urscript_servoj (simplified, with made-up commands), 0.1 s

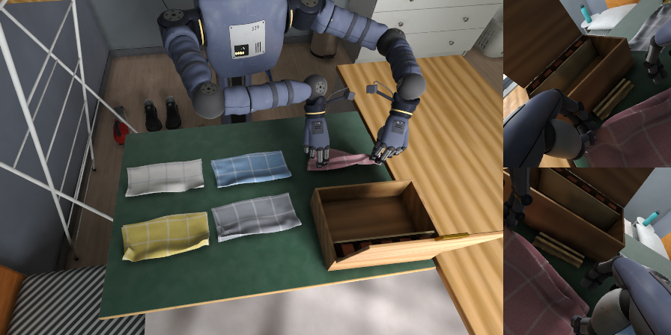R joints 86 -1 -94 90 -132 94 -69, 523 115 59, 4 10 -99, 95 -30 1, 44, tips 15 17 124, 24 76 126, 6 76 125, -10 40 66, -21 39 60. L joints 64 58 -58 94 84 -59 -1, 596 263 90, 0 -13 -99, -84 53 -7, 0, tips 16 -43 123, 23 -55 124, 5 -54 124, -10 -43 56, -22 -42 51. Torso joints 577. Base. Camera 998 -274 799, -55 18 -82, 31 95 0
right: servoj([1.4928, -0.0217, -1.6335, 1.5687, -2.3005, 1.6335, -1.2064])
right: rq_move(138)
right: set_thumb([0.015, 0.017, 0.124])
right: set_index([0.024, 0.076, 0.126])
right: set_middle([0.006, 0.076, 0.125])
right: set_ring([-0.010, 0.040, 0.066])
right: set_little([-0.021, 0.039, 0.060])
left: servoj([1.1107, 1.0135, -1.0051, 1.6406, 1.4641, -1.0375, -0.0127])
left: rq_move(255)
left: set_thumb([0.016, -0.043, 0.123])
left: set_index([0.023, -0.055, 0.124])
left: set_middle([0.005, -0.054, 0.124])
left: set_ring([-0.010, -0.043, 0.056])
left: set_little([-0.022, -0.042, 0.051])
set_torso([0.577])
set_base([0.000, 0.000, 0.0000])

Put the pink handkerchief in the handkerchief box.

right: servoj([1.4772, -0.0349, -1.6501, 1.5376, -2.3152, 1.6136, -1.2033])
right: rq_move(154)
right: set_thumb([0.015, 0.023, 0.123])
right: set_index([0.024, 0.072, 0.125])
right: set_middle([0.006, 0.073, 0.124])
right: set_ring([-0.010, 0.040, 0.065])
right: set_little([-0.022, 0.039, 0.059])
left: set_thumb([0.018, -0.057, 0.117])
left: set_index([0.021, -0.048, 0.121])
left: set_middle([0.005, -0.049, 0.121])
left: set_little([-0.021, -0.041, 0.051])
set_base([0.000, 0.000, -0.0001])
